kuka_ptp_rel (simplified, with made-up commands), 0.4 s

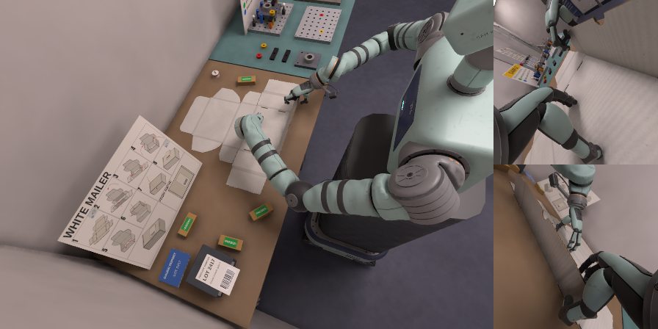R joints 16 53 -38 126 35 -59 53, 414 -166 38, 23 11 -97, 85 45 26, 29, tips 13 11 90, 13 68 92, 5 37 63. L joints 49 13 -34 69 81 -77 -35, 530 -18 14, 21 -2 -98, -2 100 -2, 81, tips 15 8 102, 18 -84 106, 4 -90 106. Torso joints 305. Base. Camera 253 510 896, 26 -37 -89, -92 -36 -12

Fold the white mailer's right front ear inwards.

R: PTP_REL {A1 2.09, A2 6.76, A3 -2.90, A4 -2.75, A5 5.97, A6 12.43, A7 -10.91}
R: GRIP(29.3)
L: GRIP(67.5)
L: SET_index({index_x -1.3, index_y 0.4, index_z -0.8})
